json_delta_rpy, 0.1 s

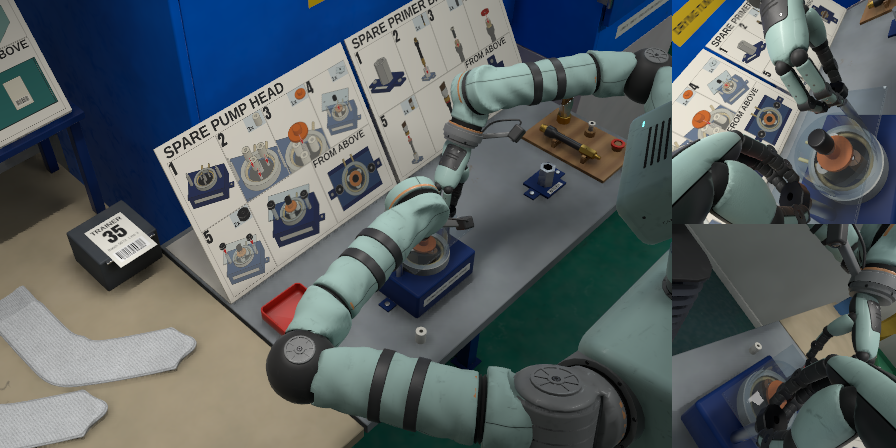R 478 -68 134, 0 -1 -100, -18 98 -1, 19, tips 13 24 104, 20 56 105, 4 55 105. L 477 52 135, -1 0 -100, -87 49 0, 19, tips 12 -24 104, 20 -54 105, 6 -57 105. Base. Camera -151 780 1160, 51 -48 -71, -70 -71 -3

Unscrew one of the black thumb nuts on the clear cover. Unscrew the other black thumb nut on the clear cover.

{"right": {"rotation": {"roll": 0.2, "pitch": 0.2, "yaw": 12.2}, "grip": 0.07, "thumb": {"thumb_x": -1.9, "thumb_y": -8.9, "thumb_z": 2.0}, "index": {"index_x": 1.0, "index_y": 5.1, "index_z": 1.0}, "middle": {"middle_x": 0.0, "middle_y": 4.1, "middle_z": 1.0}}, "left": {"position": {"x": -0.5, "y": -0.4, "z": 0.2}, "rotation": {"roll": 0.1, "pitch": -0.2, "yaw": 12.2}, "grip": 0.07, "thumb": {"thumb_x": -0.7, "thumb_y": 8.9, "thumb_z": 3.0}, "index": {"index_x": 1.1, "index_y": -3.3, "index_z": 1.1}, "middle": {"middle_x": 1.0, "middle_y": -4.1, "middle_z": 2.0}}}
